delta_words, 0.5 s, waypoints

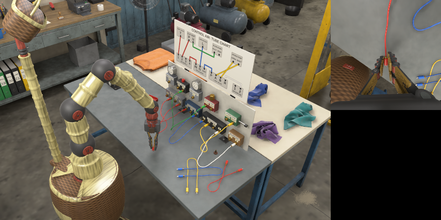R -94 1337 1365, 0 99 -10, 100 -1 -7, 11. Base. Camera 1394, -1 61 79, 100 2 0

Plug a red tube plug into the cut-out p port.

R right 18 up 125 away 74 tipnear 1 ccw 32 tipleft 1 close 11 B500500500
